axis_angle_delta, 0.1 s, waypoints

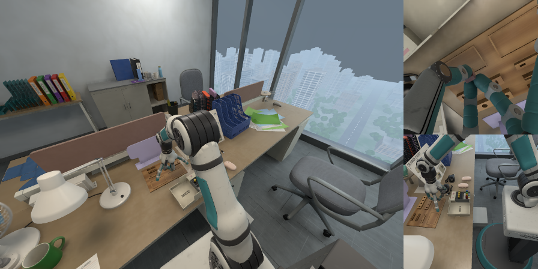R 599 17 865, 0 0 -100, 99 11 0, 6, tips 0 -11 147, 101 -33 138, 7 9 147, -7 9 147, -102 -33 138. Base. Camera 17 142 1550, 68 -42 -60, -52 -85 0

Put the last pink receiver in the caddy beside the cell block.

position: -4.3 -6.5 -0.1; rotation: -0.08 0.16 -0.98 2.4; gripper: 0.0; thumb: 0.0 0.3 -0.2; index: 0.1 -0.1 0.0; middle: -0.2 -0.2 -0.2; ring: 0.2 -0.2 -0.1; little: -0.1 0.0 0.0
base: 0.0 0.0 0.0
